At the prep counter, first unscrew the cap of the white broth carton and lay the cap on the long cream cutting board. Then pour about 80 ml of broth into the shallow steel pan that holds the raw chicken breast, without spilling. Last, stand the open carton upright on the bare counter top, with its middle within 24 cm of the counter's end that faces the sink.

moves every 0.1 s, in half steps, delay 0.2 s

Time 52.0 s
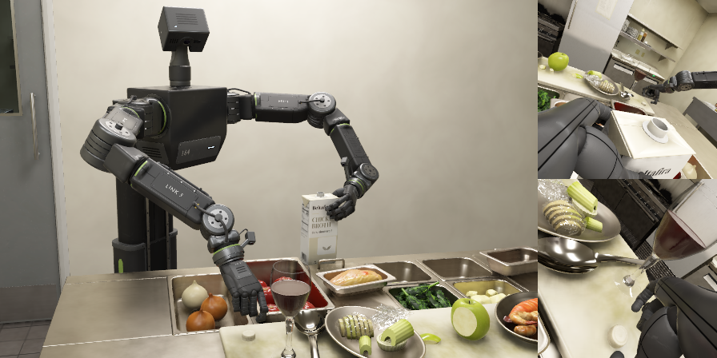C512 R496620509507600504557499418032t512509592i513570592m505537562r492533556l482533550e412541543 L544597624412537472470500595055t514492605i518424607m504426606r490426603l478425592e545538708

R515450607519502473500
R512458594517502475500
R509470568513502481500
R504484538
hold
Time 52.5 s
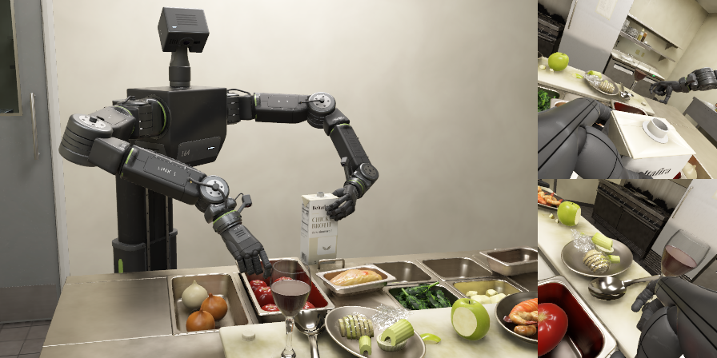C512 R500608532528595515555497416032t512509592i513570592m505537562r492533556l482533550e403541544 L544597624412537472470500595055t514492605i518424607m504426606r490426603l478426592e545538708

hold
hold
hold
Rt501499503i500502504m500500504r500500501
Rt502494509i501508511m499501518r500498510l500499503
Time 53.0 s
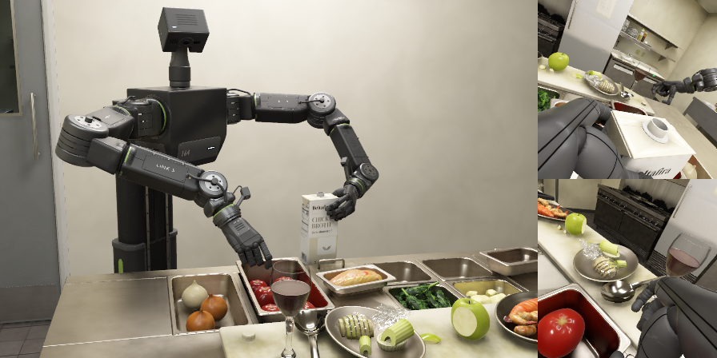C512 R500607535530594517554498416032t512509592i513570592m505537562r492533556l482533550e403541544 L544597624412537472470500595055t514492605i518424607m504426606r490426603l478426592e545538708

Rt502487511i503514511m498524537r498510534l500500522
Rt500484508i504512507m498546537r497534544l497520539
Rt499488503i504509502m499544522r497555532l493550532
Rm500527506r500540513l492553512
Rm500514500r501525500l497533497
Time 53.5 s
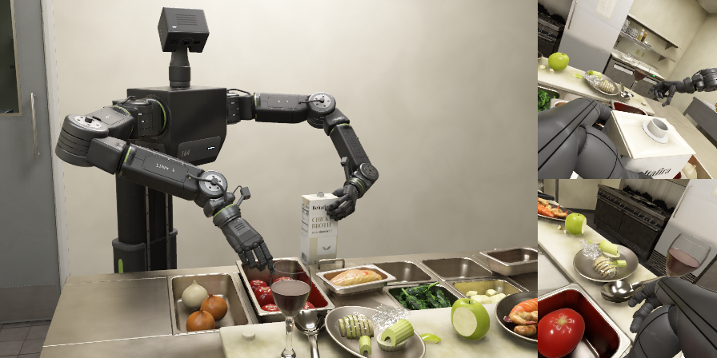C512 R500607535530594517554498416072t514493604i516586604m503569604r489553598l481542584e403541544 L544597624412537472470500595055t514492605i518424607m504426606r490426603l478426592e545538708

Rm500507499l500512495
R500498506500500498500t500499500r500506498l501504498
R503496526504500492500
R506492552507502486500
R512490584513504479500e496508500
